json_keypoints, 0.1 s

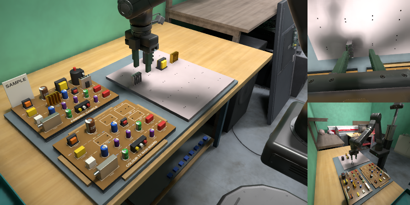R 632 107 867, -1 0 -100, -100 1 1, 46. Camera 112 680 1291, 50 -62 -60, -77 -64 1
{"arm": {"points": [632.7, 107.3, 987.2, 664.7, 106.4, 866.9, 598.6, 107.3, 867.5]}}

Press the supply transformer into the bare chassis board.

{"arm": {"points": [644.0, 46.7, 987.4, 676.9, 45.7, 867.4, 610.8, 46.6, 867.5]}}
